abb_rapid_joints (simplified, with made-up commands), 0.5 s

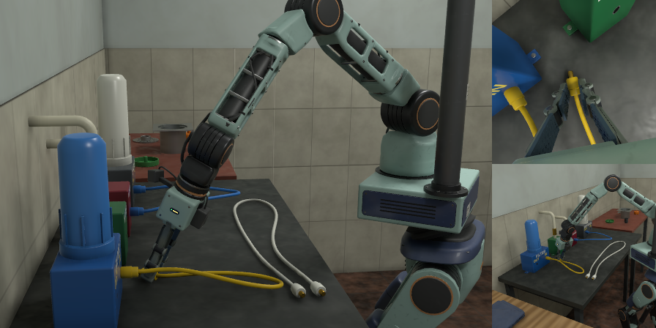R joints -57 48 8 91 -49 33 88, 403 511 864, 42 10 -90, 22 -98 -1, 20. Torso joints 362. Base. Camera -274 1444 1345, 44 -87 -23, -89 -45 1
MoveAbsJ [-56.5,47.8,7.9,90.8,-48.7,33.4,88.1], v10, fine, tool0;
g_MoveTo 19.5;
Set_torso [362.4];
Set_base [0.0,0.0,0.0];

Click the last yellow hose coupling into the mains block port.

MoveAbsJ [-54.6,45.1,8.9,92.7,-48.1,33.4,85.4], v30, fine, tool0;
g_MoveTo 0.0;
Set_base [-0.1,-0.1,0.0];
